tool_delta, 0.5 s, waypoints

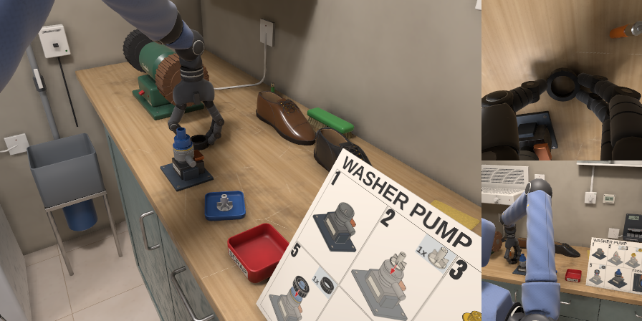R -134 532 975, 0 100 0, 96 0 29, 48, tips 0 -35 176, 15 35 178, -15 36 178. Base. Camera 559, -1 53 85, 100 2 0

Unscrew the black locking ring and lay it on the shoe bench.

R500500500500500500532t500472506i500523505m500523505 B500500500
